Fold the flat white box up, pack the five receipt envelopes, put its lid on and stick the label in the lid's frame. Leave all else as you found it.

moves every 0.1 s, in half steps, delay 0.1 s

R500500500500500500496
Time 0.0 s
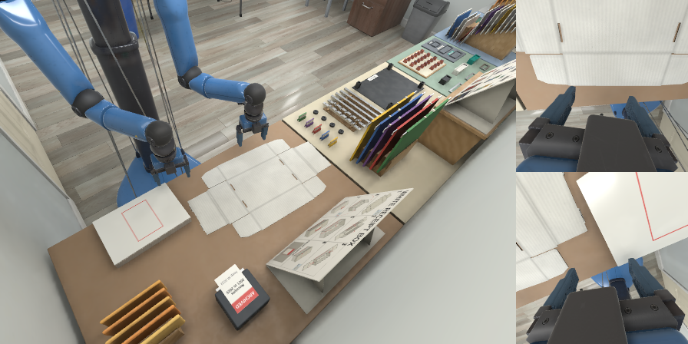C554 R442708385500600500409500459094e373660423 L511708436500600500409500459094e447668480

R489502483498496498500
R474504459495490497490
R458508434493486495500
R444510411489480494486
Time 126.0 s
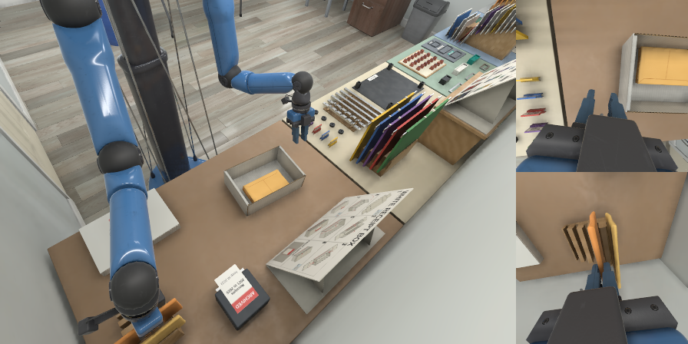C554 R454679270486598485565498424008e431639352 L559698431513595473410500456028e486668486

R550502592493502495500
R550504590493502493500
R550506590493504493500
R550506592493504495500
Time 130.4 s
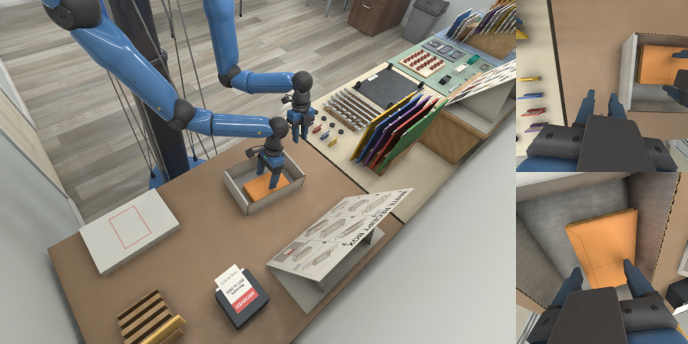C554 R526716393492596475554483418076e451654411 L558698431513595473410500456028e486668486

hold
R500464500500500500484
R499428496500498500472
R493412481500498498500
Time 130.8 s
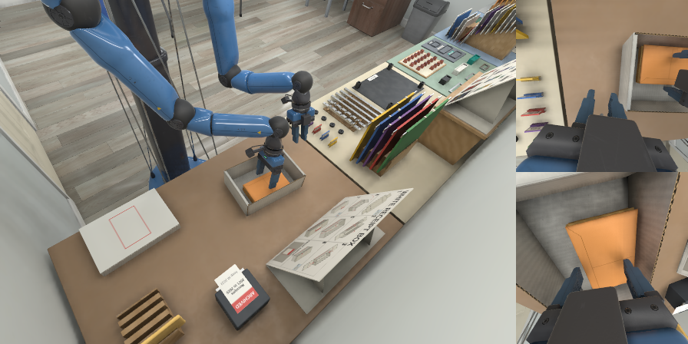C554 R526711393492596475554483418076e451654411 L559698431513595473410500456028e486668486

R480414463500500498469
R469428440499500496500
R460448421499498494482
R456462409497498492500
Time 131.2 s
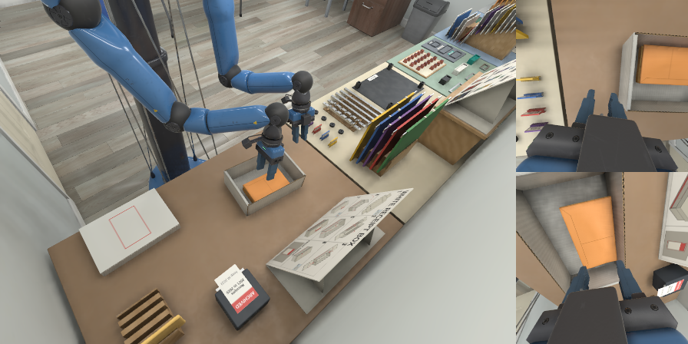C554 R521695383495597475555481418042e446657407 L559698432513595472410500456028e486668486

R456470407497498490497
R454474408497498492500
R454476408495498497497
R452480406496498501500
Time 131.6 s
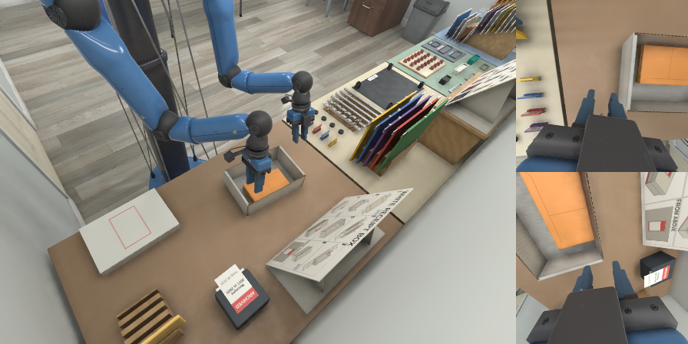C554 R512688363502596473555476420035e439660401 L558698431513595472410500456028e486668486

R452482406498498502496
R452484406499498504500
R452484406499498506497
R452486406499498506500
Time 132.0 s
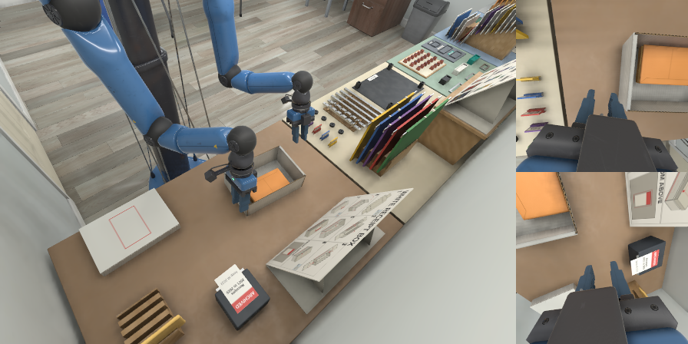C554 R501684342500596472557477421028e436659393 L558698431513595472410500456028e486668486

R450488406501498506497
R450490408501498506500
R450492408503498508496
R450494408505498509500
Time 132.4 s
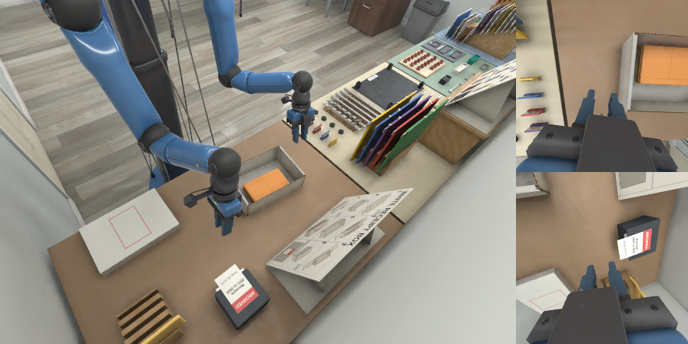C554 R490682322497596473559480422022e436657383 L558698431513595472410500456028e486668486

R450492408505498509500
R450492408507498509500
R450494408507498509500
R450494408507498507500
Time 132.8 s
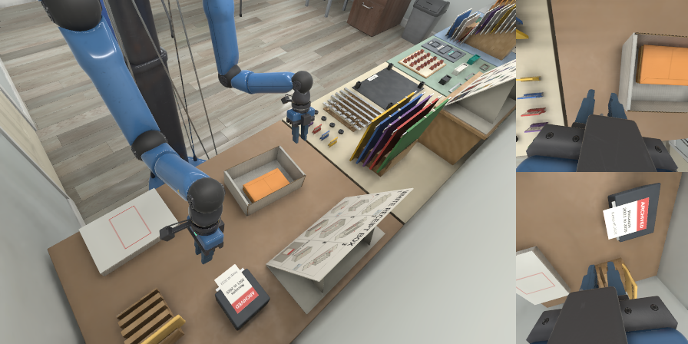C554 R479681301490597479561489422021e437650370 L558698431513595472410500456028e486668486

R450496408509498507497
R450496408507496505500
R452496408505496503500
R452496406503498504500
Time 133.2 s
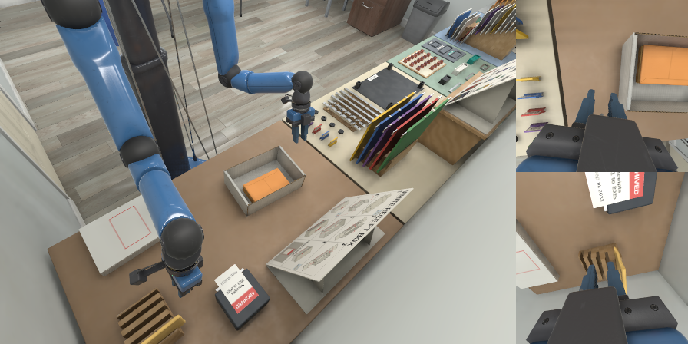C554 R468680281486598485564497423021e436639355 L558698431513595472410500456028e486668486

R452496408501498504500
R455498416500498502500
R463498427500498500500
R479498457
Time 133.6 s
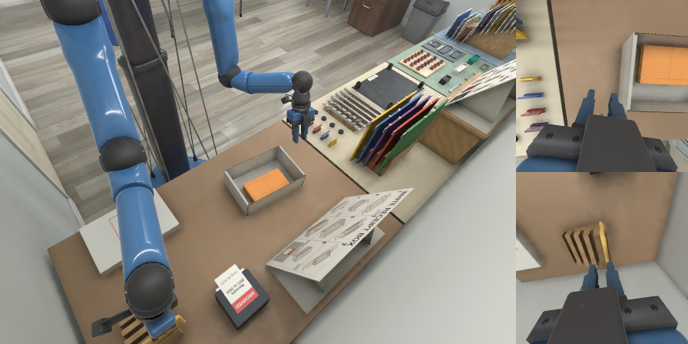C554 R457680262484598487565500424018e434623341 L558698431513595472410500456028e486668486

hold
hold
R502498502
hold
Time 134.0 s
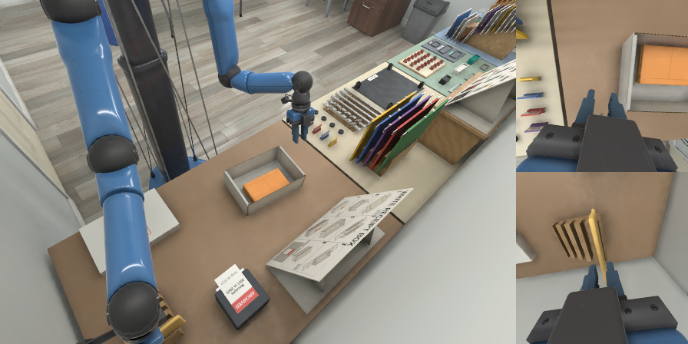C554 R456680258484598487565500424018e434622340 L558698431513595473410500456028e486668486

hold
R500522500
R500544502
R500552502
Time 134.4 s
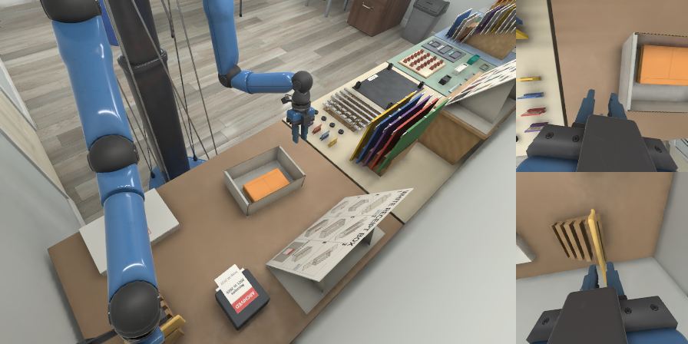C554 R456683258484598487565500424018e434622340 L558698431513595473410500456028e486668486

R500544500
R500526500
hold
hold
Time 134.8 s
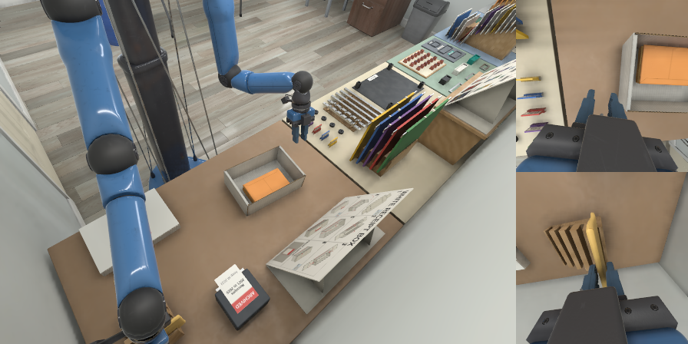C554 R456691258484598487565500424018e434620339 L559698431513595473410500456028e486668486

R498500502500500500482
hold
R500500500
hold
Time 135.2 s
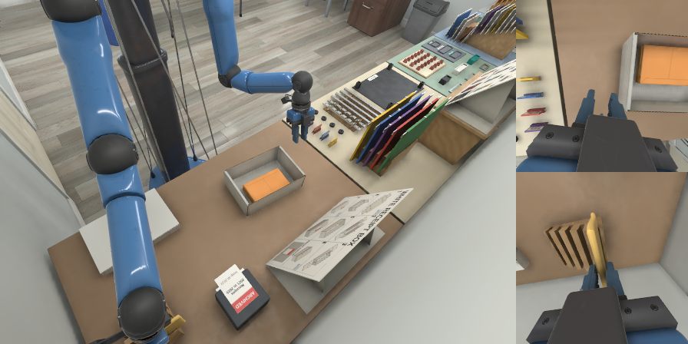C554 R456691259484598486565500424016e434620339 L558698431513595473410500456028e486668486

hold
hold
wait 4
R500498498
hold
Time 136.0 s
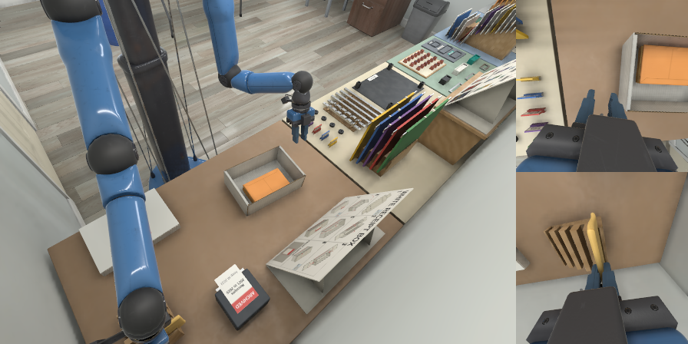C554 R456691259484598487565500424008e434620339 L558698431513595473410500456028e486668486

hold
hold
R502462498
R502428502
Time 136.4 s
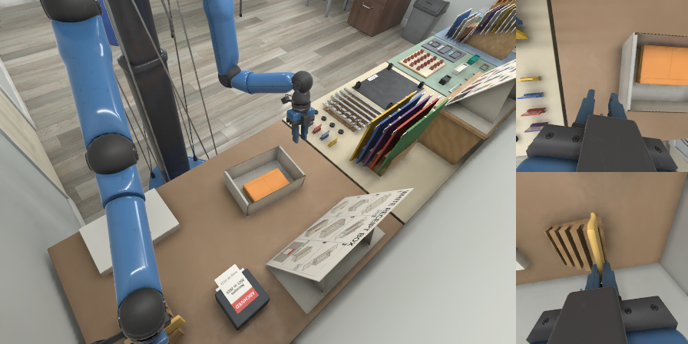C554 R456688258484598487565501424008e434620339 L558698431513595473410500456028e486668486

R513424520498500498500
R523440543495500497500
R535470570495502497500
R544494589493502495500
